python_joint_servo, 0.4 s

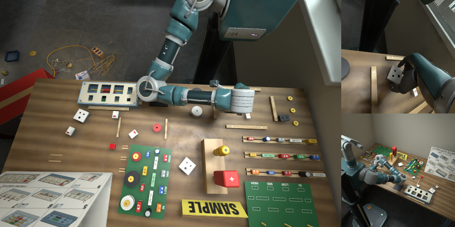R joints 49 28 -63 121 93 -94 -61, 282 29 30, 1 1 -100, -83 55 0, 39, tips 15 10 124, 15 84 125, 6 43 75, -10 40 66, -21 39 60. Torso joints 641. Base. Camera 583 -227 667, -33 -1 -95, -5 100 1
arm.servo_j([0.847, 0.490, -1.107, 2.110, 1.628, -1.632, -1.064])
arm.gripper.move(0.039)
arm.move_thumb(0.015, 0.010, 0.124)
arm.move_index(0.015, 0.084, 0.125)
arm.move_middle(0.006, 0.043, 0.075)
arm.move_ring(-0.010, 0.040, 0.066)
arm.move_little(-0.021, 0.039, 0.060)
torso.move(0.641)
base.move(0.000, 0.000, 0.000)

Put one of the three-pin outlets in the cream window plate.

arm.servo_j([0.843, 0.492, -1.110, 2.111, 1.624, -1.629, -1.066])
arm.gripper.move(0.031)
arm.move_thumb(0.015, 0.015, 0.124)
arm.move_index(0.015, 0.079, 0.125)
